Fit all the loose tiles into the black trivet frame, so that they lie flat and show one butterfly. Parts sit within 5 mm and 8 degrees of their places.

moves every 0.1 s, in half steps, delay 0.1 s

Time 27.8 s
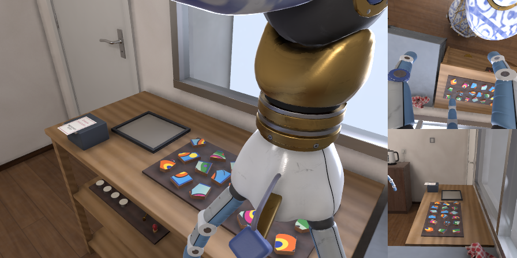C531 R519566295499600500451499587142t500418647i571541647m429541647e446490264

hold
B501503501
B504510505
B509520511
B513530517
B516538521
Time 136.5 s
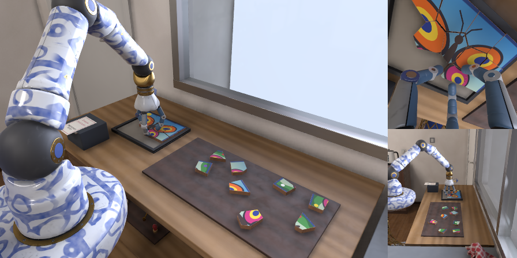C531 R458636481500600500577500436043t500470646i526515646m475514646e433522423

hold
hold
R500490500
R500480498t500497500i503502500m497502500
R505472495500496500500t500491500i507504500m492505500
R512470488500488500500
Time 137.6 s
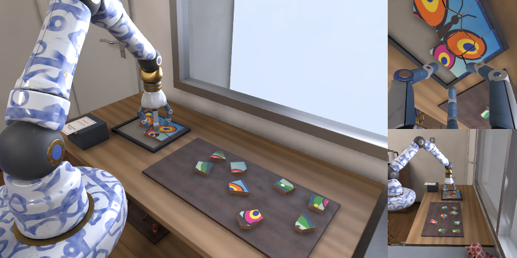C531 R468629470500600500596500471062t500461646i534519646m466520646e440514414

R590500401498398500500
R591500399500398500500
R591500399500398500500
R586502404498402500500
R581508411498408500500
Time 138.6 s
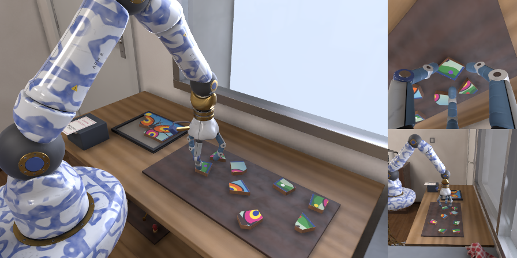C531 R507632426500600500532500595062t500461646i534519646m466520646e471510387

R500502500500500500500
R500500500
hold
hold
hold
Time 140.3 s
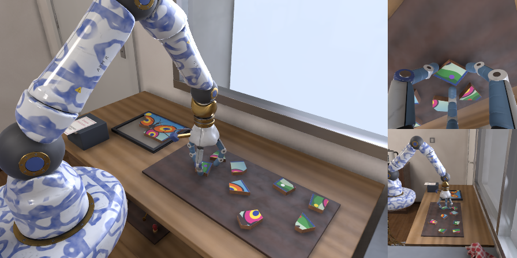C531 R508638426500600500532500595057t500463646i532518646m468519646e473512389

Rt500504500i496498500m503498500
Ri500500501m503498500
Rt500502500i496498499m504498499
Ri495497499m504497499
Rt500503500i493496498m505497499
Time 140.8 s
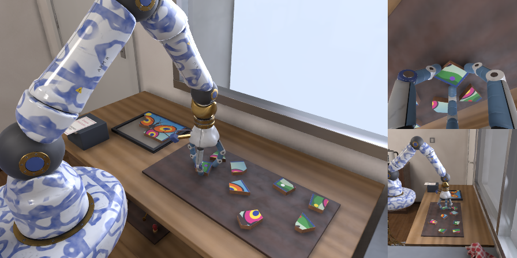C531 R508638426500600500532500595051t500466646i530517647m471516646e473512389

R500498500t500503499
R500486500
R500474500m506499499
R496462501500504500500
R491454509500512500500
R474464522500532502500i494498499
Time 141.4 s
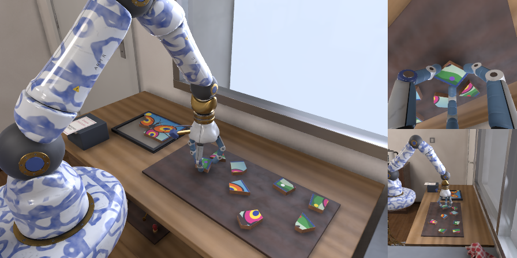C531 R507633426500600500533500594051t500467646i529516646m471517646e471510387

R458480538500554502500
R439492553500576500500
R426498561500592500500
R419500566500600500500i494498498
R419500568500602500500
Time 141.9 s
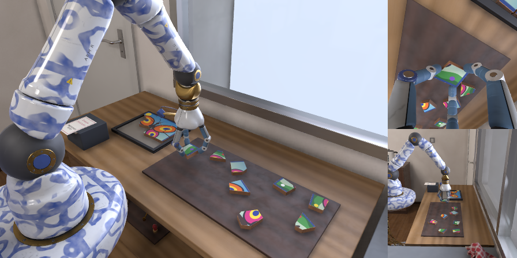C531 R494628437500600500578500563051t500467646i529516647m471517647e459506394

R418498570500602500500
R419500568500602500500
R421506565502598500500
R426512561502592500500i494499499
R440518549502574500500t500502500
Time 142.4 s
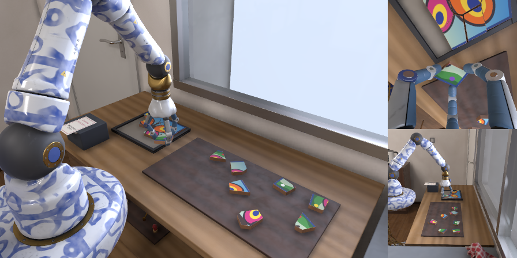C531 R470629458500600500594500466050t500467646i529516646m471517647e439510410

R458522534500554500500
R479520519500530500500
R491516507502512500500
R498506502
Ri493498498
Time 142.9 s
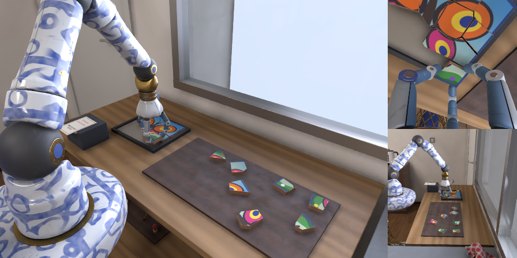C531 R462634464500600500577500436051t500467646i529517647m471517647e434513415

hold
hold
Ri494499499
R500500500
hold
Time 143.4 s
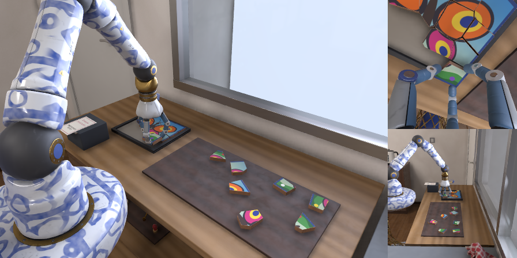C531 R462634464500600500577500436051t500467646i529517647m471517647e435513415

Ri494498498
hold
R498502498500504500500
R496504497500506500500
R496506497
R498508500
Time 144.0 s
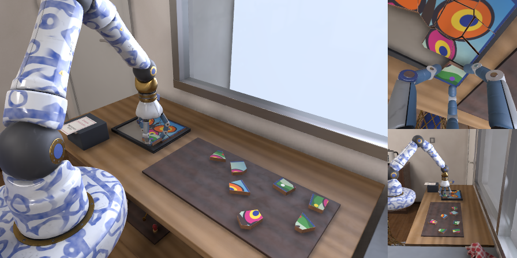C531 R462634464500600500575500434051t500467646i529517646m471517647e434513415

R500506502
R502504502
R504502503500498500500i494499499
R504500503
R502498502500498500500
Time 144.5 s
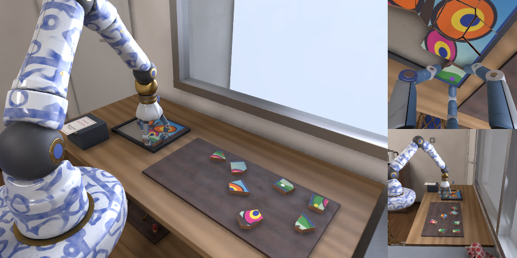C531 R462636464500600500576500434051t500467646i529517646m471517647e435514416

Rt500501500i496499500m505499499
Ri498499500m502500500
Rt500499500i500500499m499500500
Rt500498500i501501500m499501500
Rt500497500i502501500m498501500
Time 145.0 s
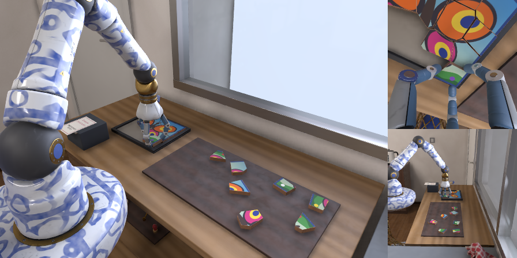C531 R462636465500600500576500435052t500467646i529517646m470517647e435514416

Rt500497500m498502500
Rt500497500i502501500
Ri502501500
hold
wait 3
R500492500
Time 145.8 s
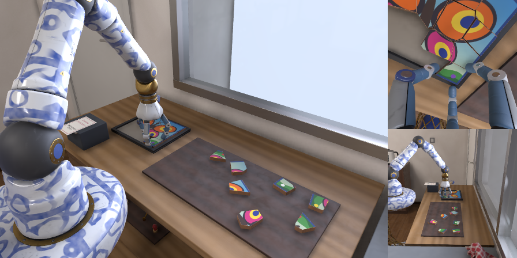C531 R462636465500600500576500435059t500462647i532519647m468519647e435514416

R502482498t500503500i498498500m503498500
R507472497t500505500i496497500m505497500
R517468493
R543474482498502500500t500505500i496498500m504497500
R571486471498504500500t500502500m503498499
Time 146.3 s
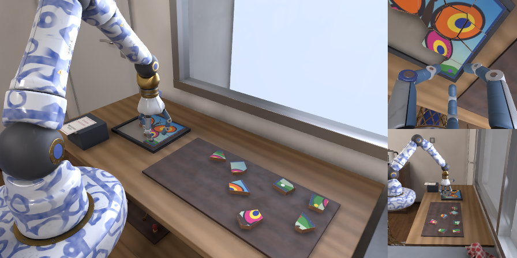C531 R465630464500600500576500435050t500467647i529516647m472517647e435512413

R600494459500504500500t500504499i495497498m506496498
R619498450500504500500t500501500i499499500m502499500
R630500445500506500500t500504499i495497499m505497499
R632502446500506500500t500500501i500500501m498501501
R626506447500504500500
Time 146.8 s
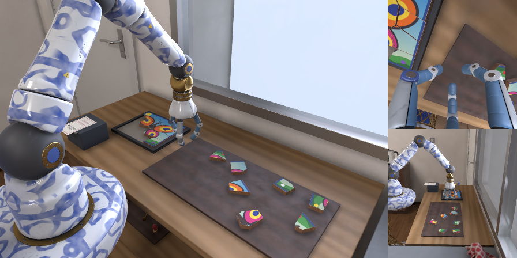C531 R498629450499600500573500431039t500472646i524514646m477513646e452514409

R617508449500504500500i502501501
R595512460500504498500
R565516472
R535516485500502498500
R515510494
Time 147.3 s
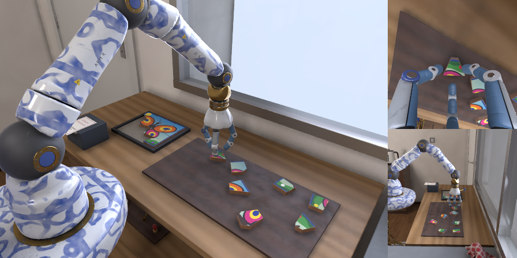C531 R520632441499600500571500429043t500470647i526514647m475515647e465519407

R504506499
hold
hold
hold
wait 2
R498504502
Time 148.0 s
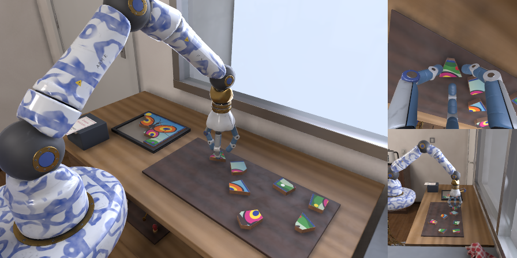C531 R521633441500600500571500429043t500470647i526514647m475515647e466520408

R497508504
R497510504
R500508502500498500500
R500508500
R500508500
